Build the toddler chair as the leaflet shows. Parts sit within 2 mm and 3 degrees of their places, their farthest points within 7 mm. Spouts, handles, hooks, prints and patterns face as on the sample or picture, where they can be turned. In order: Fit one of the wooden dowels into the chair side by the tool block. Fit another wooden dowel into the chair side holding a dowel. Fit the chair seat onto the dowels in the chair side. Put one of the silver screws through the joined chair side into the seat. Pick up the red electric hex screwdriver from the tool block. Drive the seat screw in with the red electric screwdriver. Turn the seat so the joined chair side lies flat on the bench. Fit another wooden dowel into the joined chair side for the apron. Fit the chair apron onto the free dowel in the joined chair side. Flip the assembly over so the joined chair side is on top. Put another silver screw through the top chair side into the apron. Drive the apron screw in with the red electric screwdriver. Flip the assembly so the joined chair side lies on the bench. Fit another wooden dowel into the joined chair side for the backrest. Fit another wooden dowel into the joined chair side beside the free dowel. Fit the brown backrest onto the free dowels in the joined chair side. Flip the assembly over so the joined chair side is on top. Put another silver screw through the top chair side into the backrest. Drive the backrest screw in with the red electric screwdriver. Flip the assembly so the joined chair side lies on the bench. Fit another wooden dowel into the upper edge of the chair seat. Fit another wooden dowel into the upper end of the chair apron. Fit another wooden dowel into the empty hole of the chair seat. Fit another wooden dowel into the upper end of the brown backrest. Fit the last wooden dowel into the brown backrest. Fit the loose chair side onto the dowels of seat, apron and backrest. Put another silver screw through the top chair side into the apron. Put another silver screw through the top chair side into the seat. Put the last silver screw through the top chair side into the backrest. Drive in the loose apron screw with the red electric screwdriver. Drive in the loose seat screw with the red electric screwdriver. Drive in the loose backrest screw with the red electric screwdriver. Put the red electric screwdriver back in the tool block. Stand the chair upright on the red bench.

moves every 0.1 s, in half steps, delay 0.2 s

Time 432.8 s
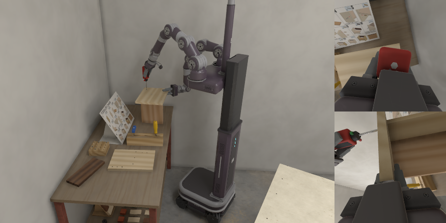C527 R490720771410500456500600500022e550652792 L454685778464590524550496587046e508584726

hold
hold
hold
hold
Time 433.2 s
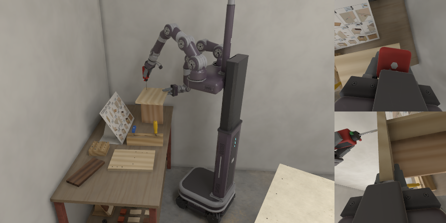C527 R490720771410500456500600500022e550652792 L454685778464590525551497586046e508583726

L501506496
hold
hold
hold
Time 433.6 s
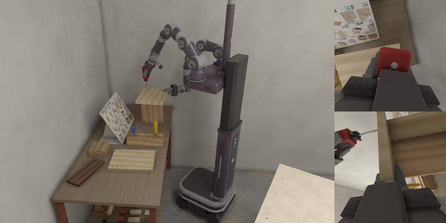C527 R490720771410500456500600500022e550652792 L454685777465590524550497587046e508584726

hold
hold
hold
hold
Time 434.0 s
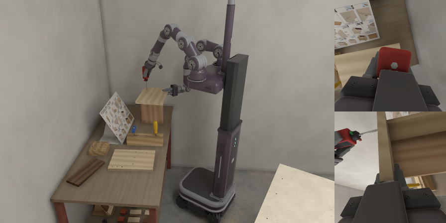C527 R490720771410500456500600500022e550652792 L454685778464590524550497587046e508584726

hold
hold
hold
hold
